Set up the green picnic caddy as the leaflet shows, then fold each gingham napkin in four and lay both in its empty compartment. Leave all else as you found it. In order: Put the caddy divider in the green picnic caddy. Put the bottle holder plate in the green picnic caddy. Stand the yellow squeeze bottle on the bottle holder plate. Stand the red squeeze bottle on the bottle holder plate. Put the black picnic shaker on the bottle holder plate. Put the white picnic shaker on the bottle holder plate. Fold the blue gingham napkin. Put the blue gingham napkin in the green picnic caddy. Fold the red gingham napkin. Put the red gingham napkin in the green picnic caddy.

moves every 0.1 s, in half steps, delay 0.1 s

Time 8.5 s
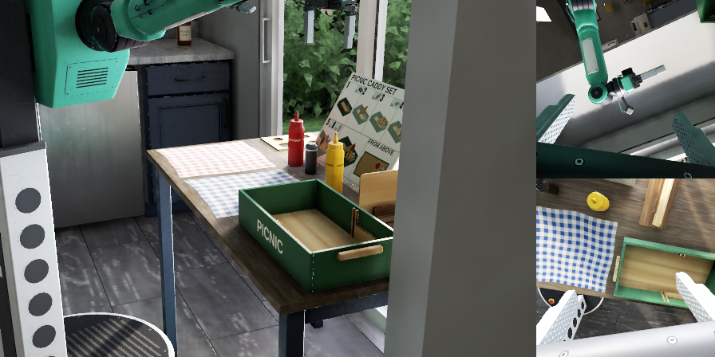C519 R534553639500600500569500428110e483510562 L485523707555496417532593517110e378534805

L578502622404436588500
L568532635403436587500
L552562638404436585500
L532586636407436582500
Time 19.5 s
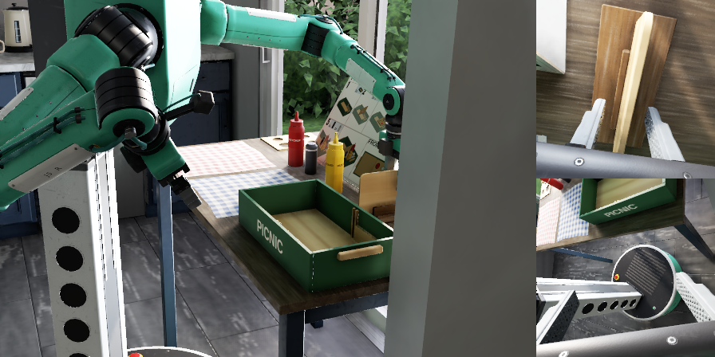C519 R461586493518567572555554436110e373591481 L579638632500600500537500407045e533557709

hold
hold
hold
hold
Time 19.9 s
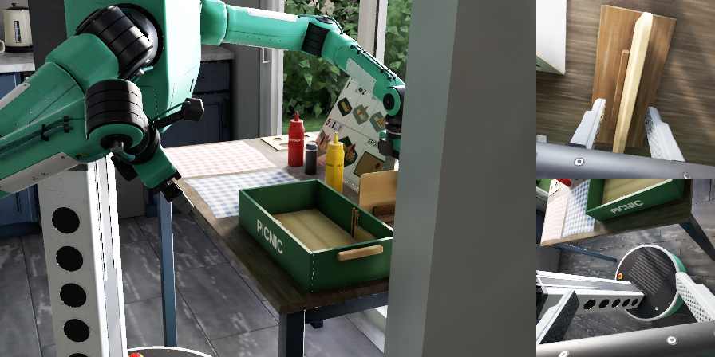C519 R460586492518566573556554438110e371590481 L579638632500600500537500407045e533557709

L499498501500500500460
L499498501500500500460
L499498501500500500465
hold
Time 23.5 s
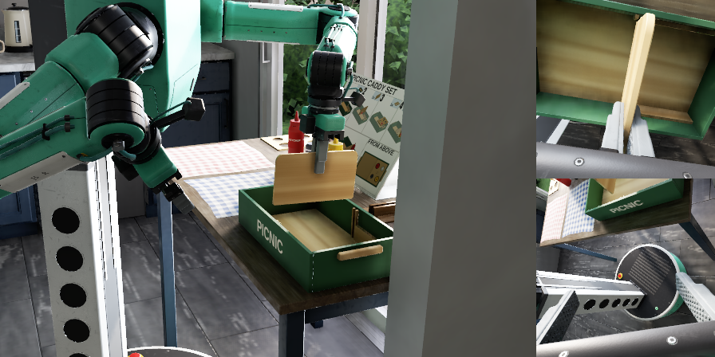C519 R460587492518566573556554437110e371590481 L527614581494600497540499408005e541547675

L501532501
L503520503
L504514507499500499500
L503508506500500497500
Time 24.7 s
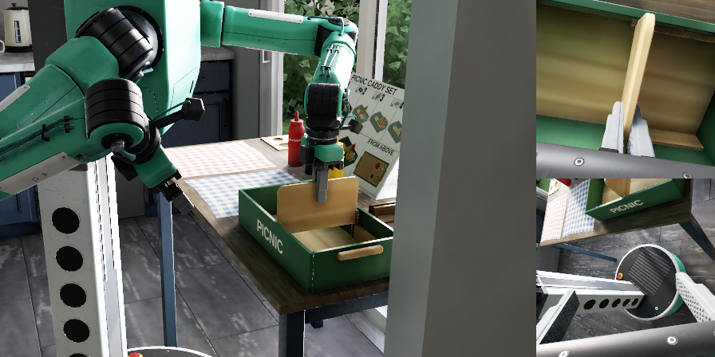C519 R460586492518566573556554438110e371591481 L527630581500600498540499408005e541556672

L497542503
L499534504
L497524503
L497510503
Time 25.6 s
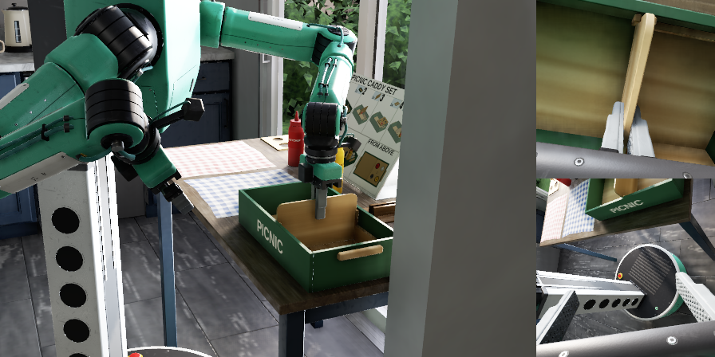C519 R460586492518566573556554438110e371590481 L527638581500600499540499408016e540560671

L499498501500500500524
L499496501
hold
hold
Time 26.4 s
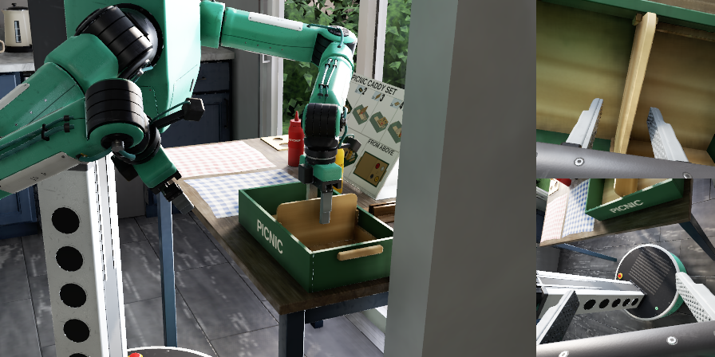C519 R460586492518566573556554438110e371590481 L527636581500600499540499408050e540558671

L503426547e506450544
L508434576
L510448597
L511458606
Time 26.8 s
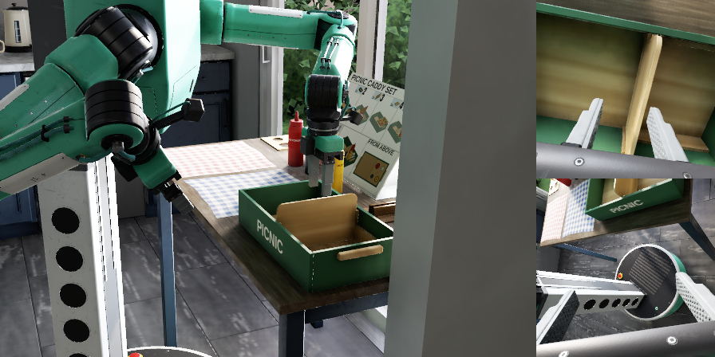C519 R460586492518566573556554438110e371590481 L529621592500600499540499408050e540548686

L509464610
L508468609e471472607
L508470612e464470606
L507472613
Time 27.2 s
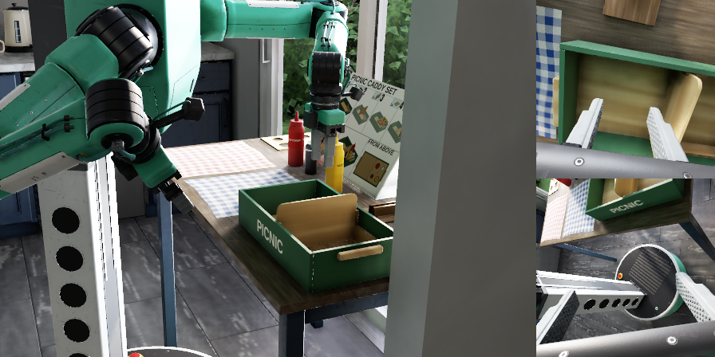C519 R460586492518566573556554438110e371590481 L532613618500600499540499408050e534542710

L504476613
L504478613
L504480616
L502484612e424488596
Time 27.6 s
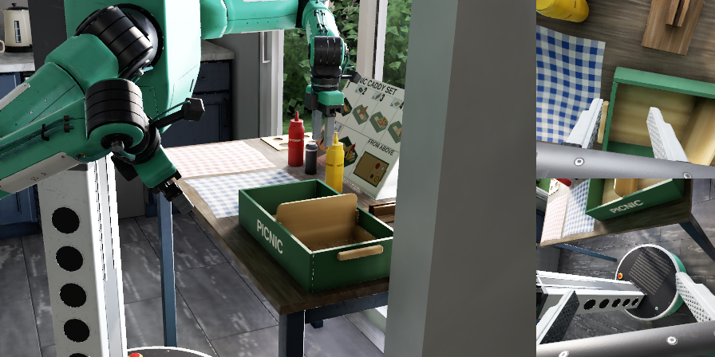C519 R460586492518566573556554438110e371590481 L533609639500600499540499408050e521540733

L501486613e417486592
L500488615
L498490616
L498494616
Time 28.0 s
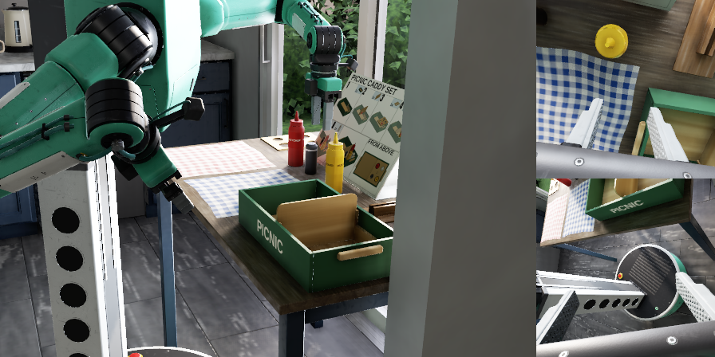C519 R460586493518566573556554438110e371590481 L534606666500600499540499408050e501539753

L498496613
L495498613
L494500612500500500500
L493502613
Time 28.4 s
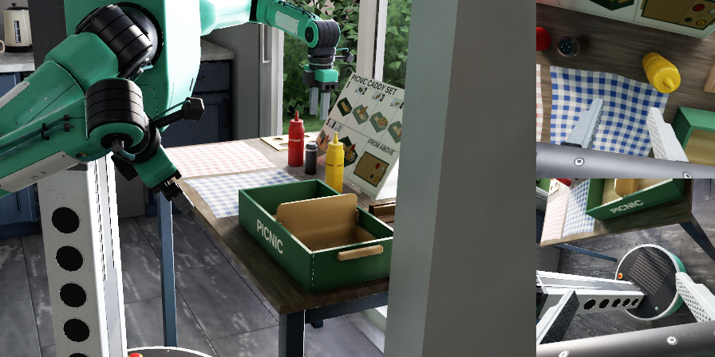C519 R460586493518566573556554438110e371590481 L534606690500600499540499408050e479541765

L491504615
L490506614
L490510611
L488512612
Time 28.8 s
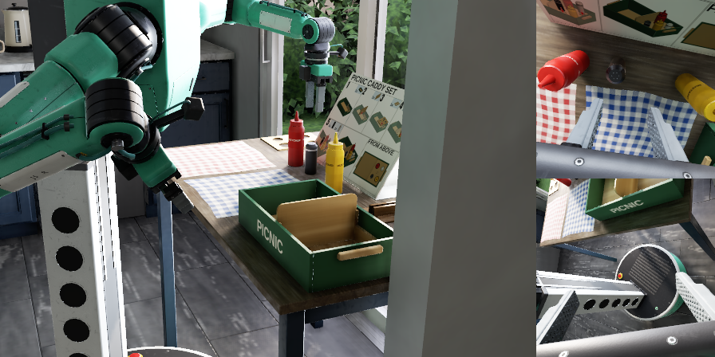C519 R460586493518566573556554438110e371590481 L532608715500600500540500408050e459542771

L486514612500500500500e425508510
L484516611e431510504
Re503504500 L483520610e438510502
L481522608e445506501
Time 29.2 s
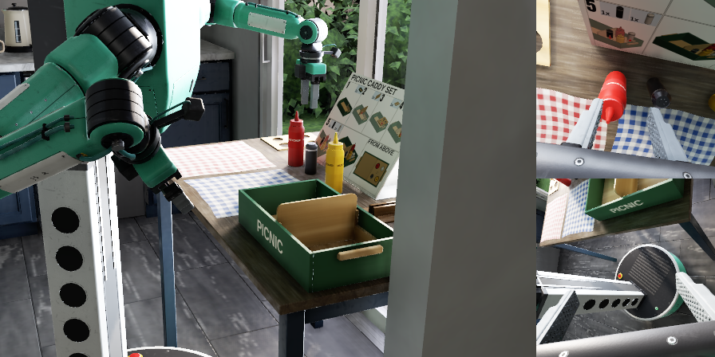C519 R460586493518566573556554437110e372590481 L530611736500600499540499408050e444544773

L478526608e452504499
L474528607e456506497
L473530606
L471534604
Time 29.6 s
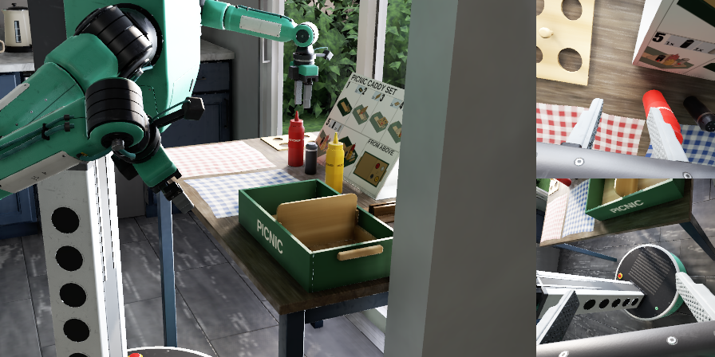C519 R460586493518566573556554438110e372590481 L524618762500600499540500408050e434545772

L470538603
L468538599
L469536589
L473530573e489504498
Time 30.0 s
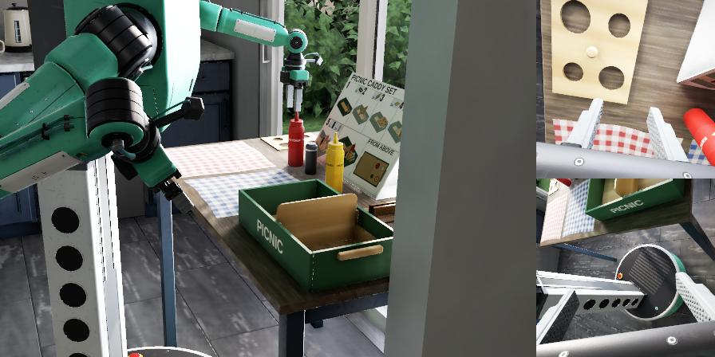C519 R460586493518566573556554438110e372590481 L519625781500600500540500408050e430544772

L479522552
L487514532
hold
hold
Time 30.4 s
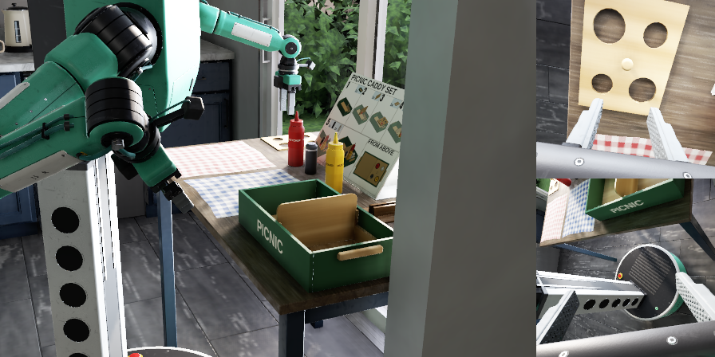C519 R460586493518566573556554437110e372590481 L515630791500600500540500408050e430545772

hold
hold
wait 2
L498498496
hold
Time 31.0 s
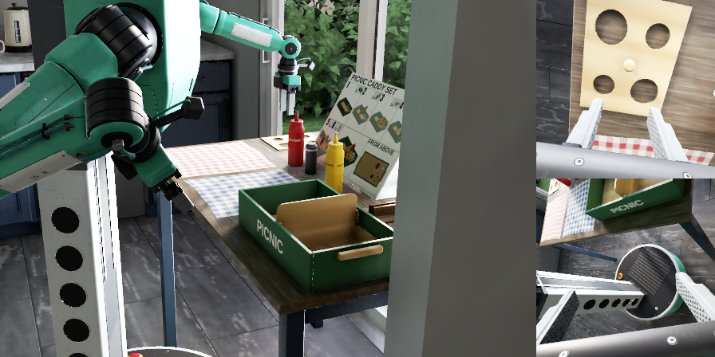C519 R460586493518566573556554437110e372590481 L515630790500600500540500408050e430545772

L500498497
hold
hold
L512520505
L526542513
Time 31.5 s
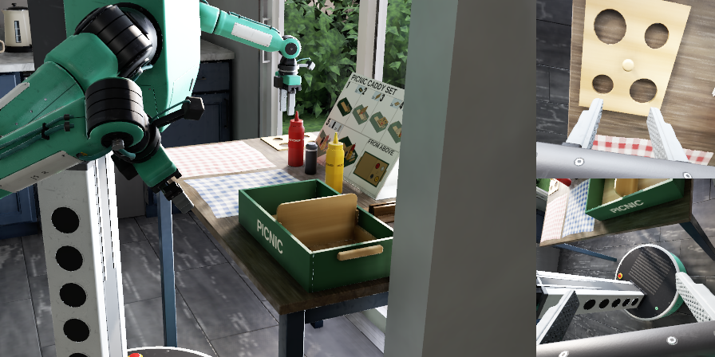C519 R460586493518566573556554437110e372590481 L517633791500600500540500408050e431545772

L533560517
L530568517
L522568512
L510560507501498499500
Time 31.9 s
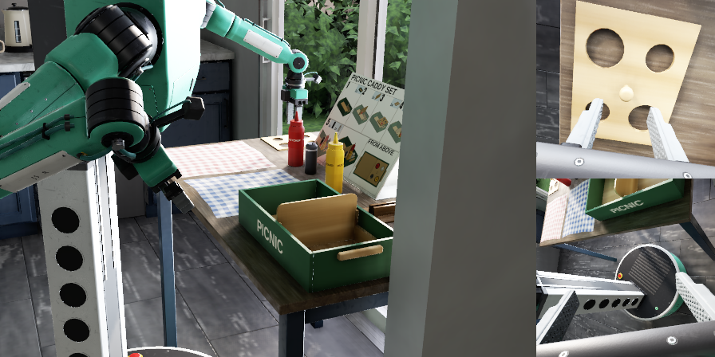C519 R460586493518566573556554437110e372590481 L523647794500600500540500408050e446544772

L503546503
L500534500
L499518499
hold
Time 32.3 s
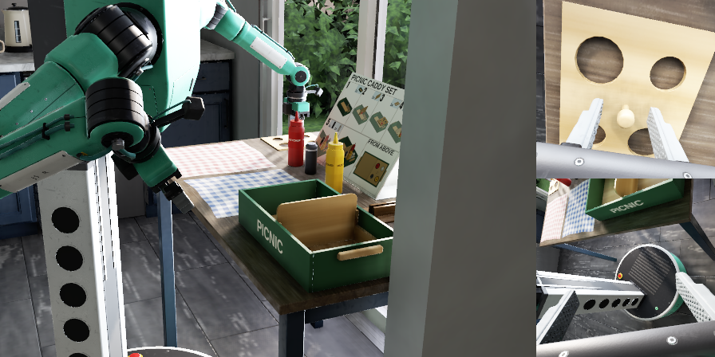C519 R460586493518566573556554437110e372590481 L524654794500600500540500408050e452544772

hold
hold
hold
L499498499500500500460
L499498499500500500460
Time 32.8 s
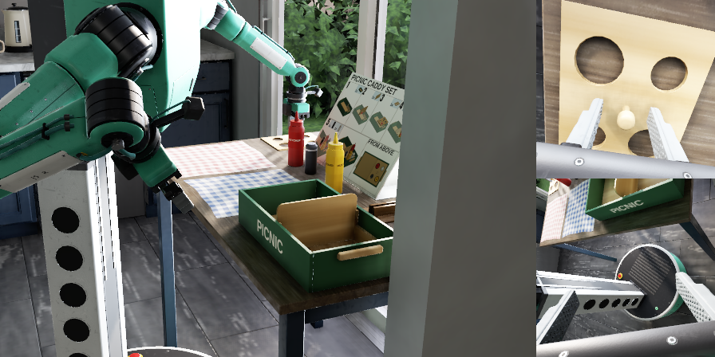C519 R460586493518566573556554437110e372590481 L524654794500600500540500408038e452544772

L499498499500500500460
L499498499500500500473
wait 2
L497494500
L494470503
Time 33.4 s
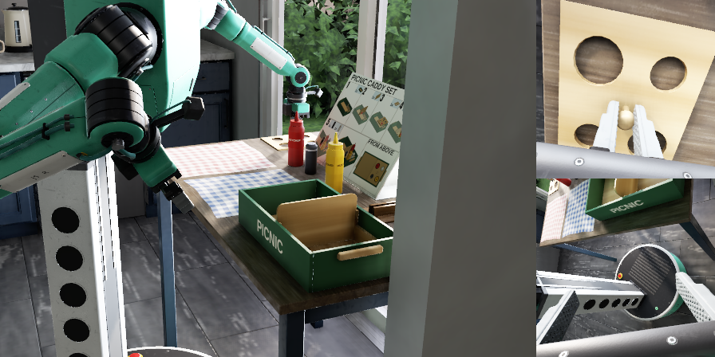C519 R460586493518566573556554437110e372590481 L524654794500600500540500408016e451544772

L490440507
L482412511
L478398506
L477392489
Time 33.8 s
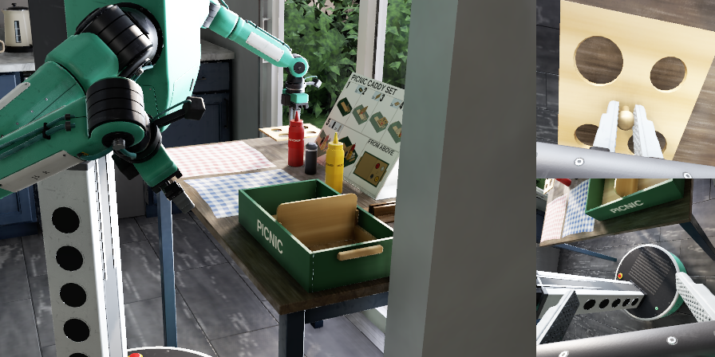C519 R460586493518566573556554437110e372590481 L520637796500600500540500409016e439543773

L480398465
L487406444
L492416427
L496428414e472506495
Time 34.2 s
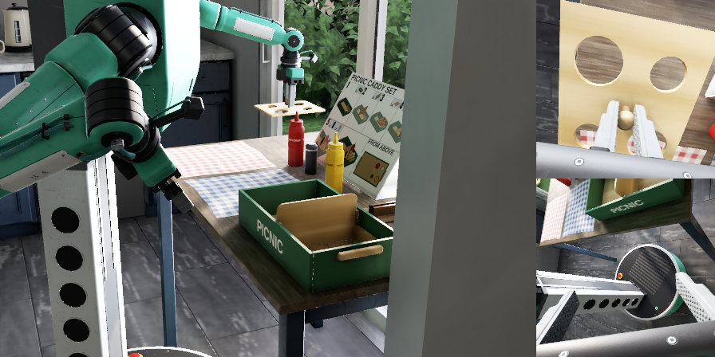C519 R460586493518566573556554437110e372590481 L517617786500600501540501409016e428542772

L498436402e479508496
L499444398e490504499
L503452397e503502500
L503460394
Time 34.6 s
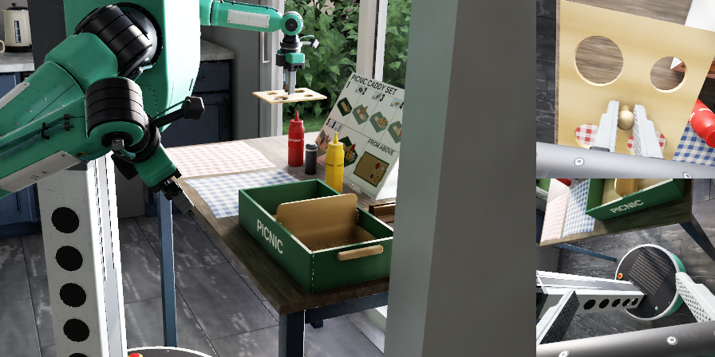C519 R460586493518566573556554437110e372590481 L517606769500600501541501409016e425544771

L506462391
L506466388
L507470389
L507474389
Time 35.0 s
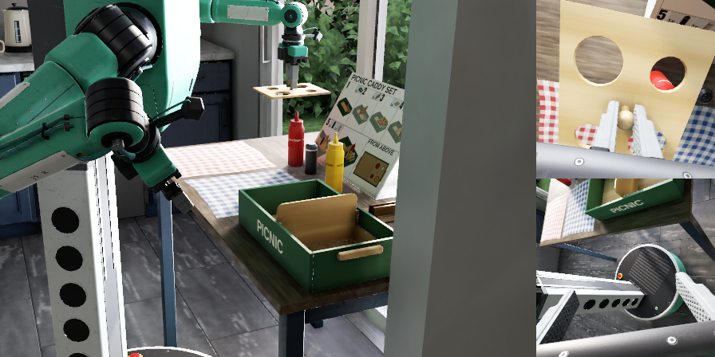C519 R460586493518566573556554437110e372590481 L518599746500600501541501409016e430543772

L507476389e557502504
L509478388e568504503
L509480391
L509482388
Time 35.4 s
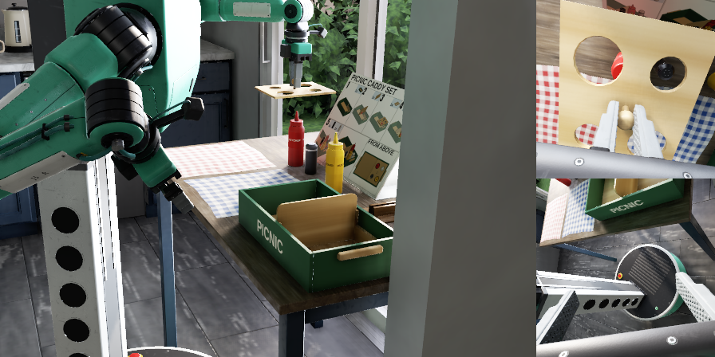C519 R460586493518566573556554437110e372590481 L520594722500600500541500409016e444543773

L507486389
L509486388
L510488389
L509490391500500500500e615486468
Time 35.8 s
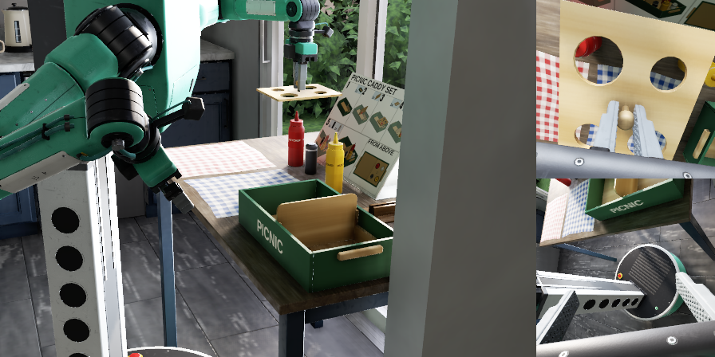C519 R460586493518566573556554437110e372590481 L522591696500600500541500409016e467541769

L509492391e619486460
L509492391e621484446
L509494391e619486436
L510496392
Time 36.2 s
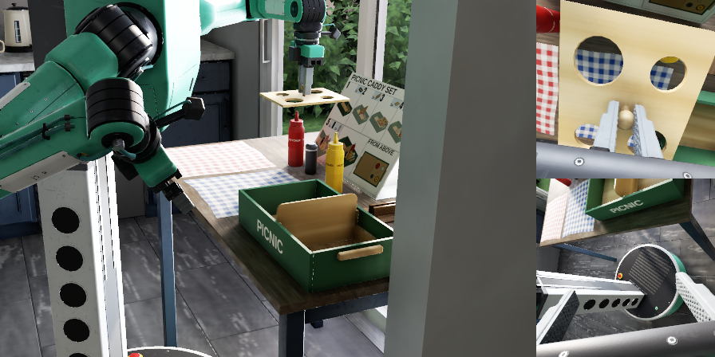C519 R460586493518566573556554437110e372591481 L525590672500600500541500409016e493538758

L510498392
L510500389
L510502389
L510504389e590488401
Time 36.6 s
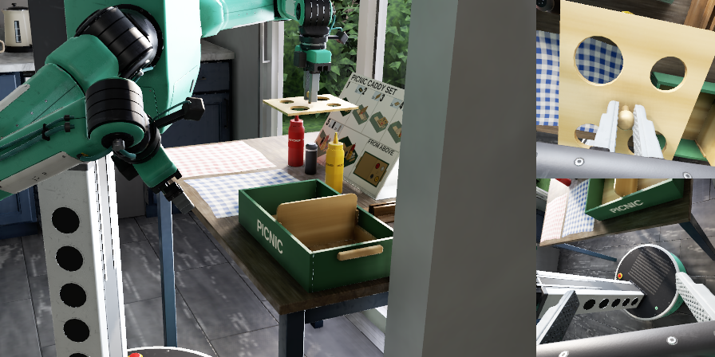C519 R460586493518566573556554437110e372591481 L527590648499600500541500409016e515537740

L510504392501500499500e581490398
L510504392e574500391
L510508392e563504395
L512512393e553502391
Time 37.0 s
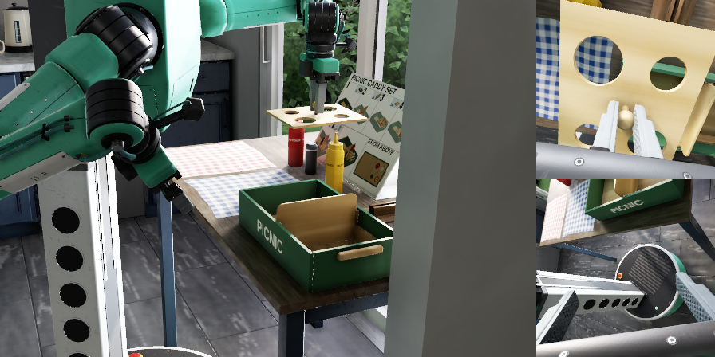C519 R460586492518566573556554438110e371590481 L529592624499600501541501409016e531536716

L509514394e545506397
L509514394e537508393
L510518395e530514391
L512520396e522512395
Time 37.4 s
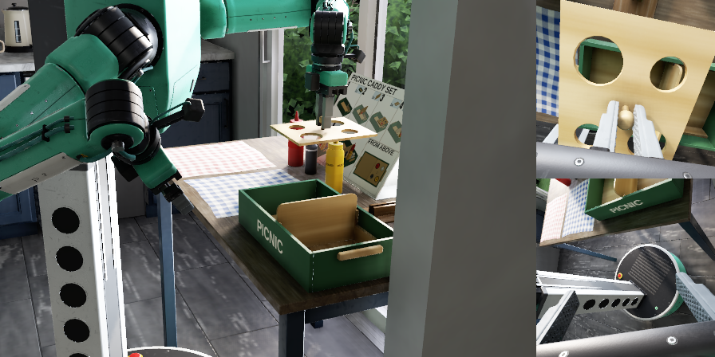C519 R460586492518566573556554438110e371590482 L531595604499600501541501409016e539537693

Re501500496 L512526396e516516395
L510528395e510522395
L511528398497500497500e505520398
L508542401e498524400
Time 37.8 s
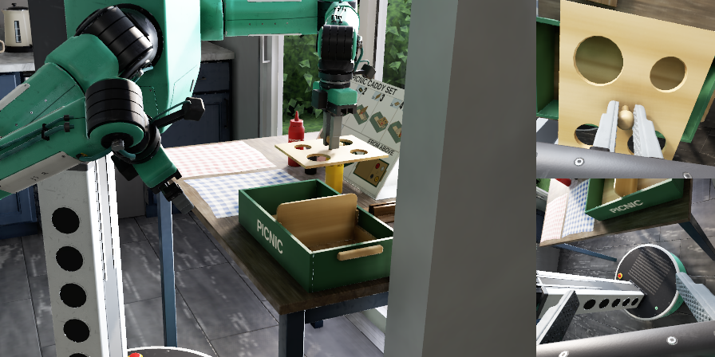C519 R460586492517566573556554438110e371589482 L534600580499600501541501409016e542541670

L508548406
L507550416
L505552433
L503548453
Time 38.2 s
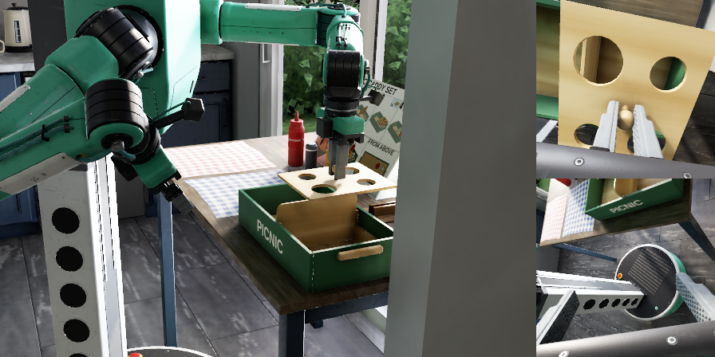C519 R460586492518566573556554438110e371590481 L535613559499600500541501409016e539548651

L500534473
L501518490
hold
hold
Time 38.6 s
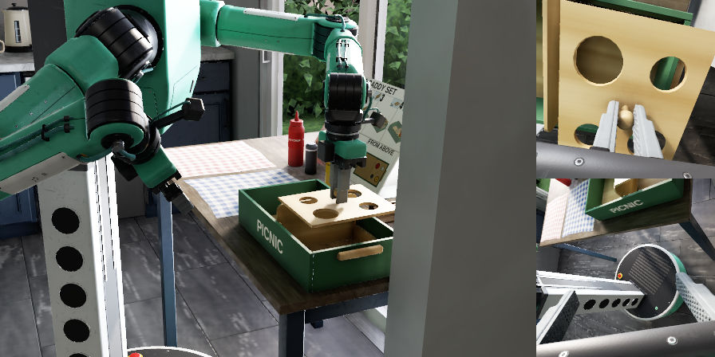C519 R460586492518566573556554438110e371590481 L535618555500600500541500409016e538551647

hold
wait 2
L497498506
hold
hold
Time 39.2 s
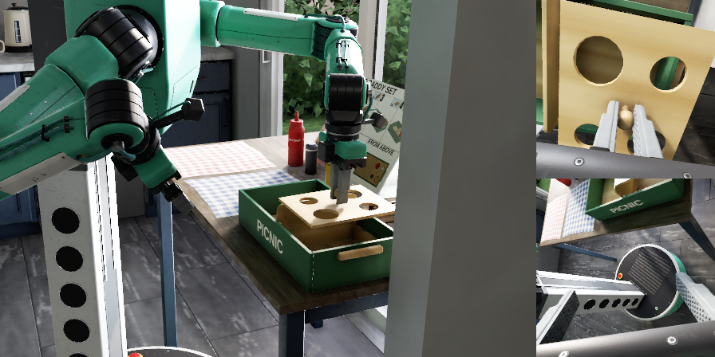C519 R460586492518566573556554438110e371590481 L535618555500600500541500409016e538551648

hold
L499516521499500504500
L499534540499500507500
L500546535499500510500e502526524
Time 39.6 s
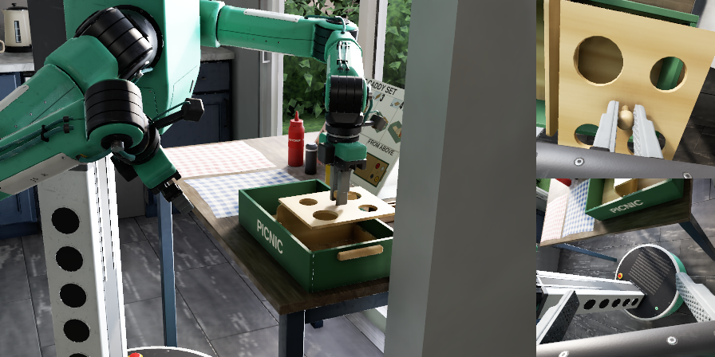C519 R460587492518566573556554438110e371590481 L535622559497600499541501409016e539554652

L499546518502500510500
L499540504502500507500
L500530500
L503518500499500499500
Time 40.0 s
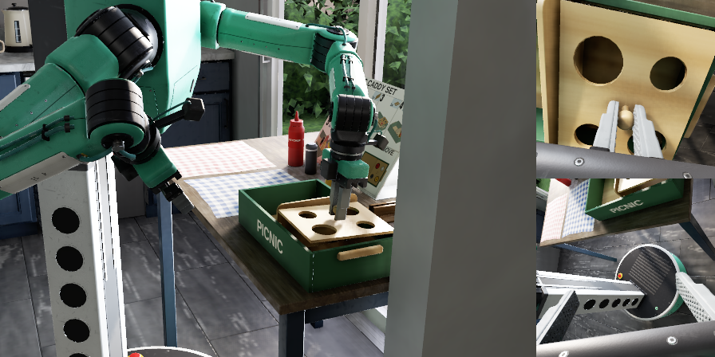C519 R460587492518566573556554438110e371590481 L536631561492600500541504409016e538559652

L506512503498500496500
L503512503498500493500
L499514501498500493500
L497518503498500493500
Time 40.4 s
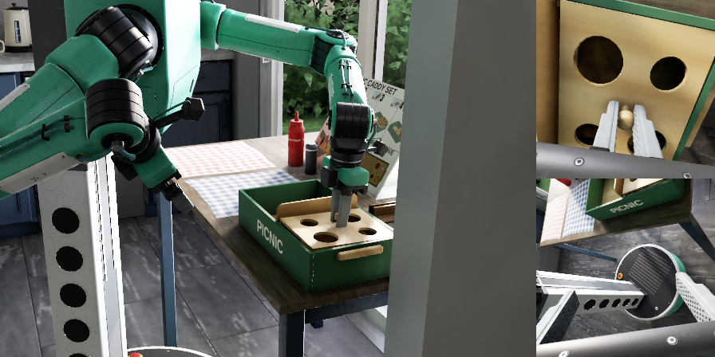C519 R460586492518566573556554438110e371590481 L536634561496600499541501409016e538560652

L497522503497500494500
L497526503
L496526502499500499500
L496522502
